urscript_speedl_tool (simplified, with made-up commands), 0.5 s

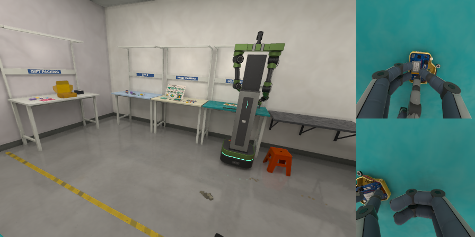R 1330 554 2389, -12 99 1, 94 12 -32, 38, tips 0 -77 144, 12 -22 97, -12 -22 97. L 1226 529 2411, -2 100 -1, 11 1 99, 13, tips 0 15 146, 12 -14 146, -12 -15 147. Base. Camera 1369, 2 31 95, 100 -5 0

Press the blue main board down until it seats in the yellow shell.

right: speedl(in_tool([0.000, 0.001, -0.003, 0.00, 0.00, 0.00]), a=5)
right: rq_move(182)
right: set_thumb([0.000, 0.000, 0.000])
right: set_index([0.000, 0.000, 0.000])
right: set_middle([0.000, 0.000, 0.000])
left: speedl(in_tool([0.000, 0.000, 0.000, 0.00, 0.00, 0.00]), a=5)
left: rq_move(229)
left: set_thumb([0.000, 0.000, 0.000])
left: set_index([0.000, 0.000, 0.000])
left: set_middle([0.000, 0.000, 0.000])
set_base([0.000, 0.000, 0.000])
